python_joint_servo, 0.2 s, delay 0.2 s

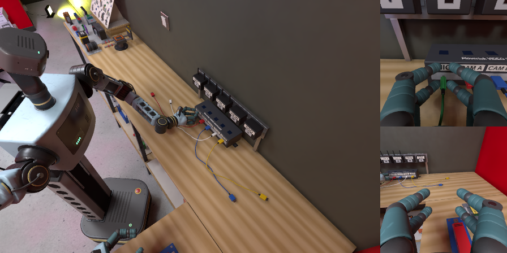R joints 21 124 -72 128 61 46 108, 395 -363 1074, 83 52 -21, 53 -85 0, 44, tips 19 -30 131, 19 30 131, -19 29 131, -19 -30 131. L joints 13 38 -45 98 137 78 6, 545 344 908, 75 62 -22, 64 -77 0, 11, tips 18 16 130, 19 -11 128, -19 -14 130, -19 13 130. Torso joints 754. Base. Camera 580 -488 1852, -5 62 -79, 100 7 0
right.servo_j([0.370, 2.163, -1.255, 2.240, 1.062, 0.796, 1.882])
right.gripper.move(0.044)
right.move_thumb(0.019, -0.030, 0.131)
right.move_index(0.019, 0.030, 0.131)
right.move_middle(-0.019, 0.029, 0.131)
right.move_ring(-0.019, -0.030, 0.131)
left.servo_j([0.225, 0.658, -0.781, 1.714, 2.394, 1.365, 0.112])
left.gripper.move(0.011)
left.move_thumb(0.018, 0.016, 0.130)
left.move_index(0.019, -0.011, 0.128)
left.move_middle(-0.019, -0.014, 0.130)
left.move_ring(-0.019, 0.013, 0.130)
torso.move(0.754)
base.move(0.000, 0.000, 0.000)

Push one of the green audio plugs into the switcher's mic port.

right.servo_j([0.370, 2.166, -1.254, 2.243, 1.062, 0.797, 1.883])
right.move_thumb(0.019, -0.031, 0.131)
right.move_index(0.019, 0.029, 0.131)
left.servo_j([0.213, 0.659, -0.819, 1.736, 2.364, 1.409, 0.132])
left.gripper.move(0.021)
left.move_thumb(0.018, 0.018, 0.131)
left.move_index(0.019, -0.018, 0.131)
left.move_middle(-0.019, -0.019, 0.131)
left.move_ring(-0.019, 0.019, 0.131)
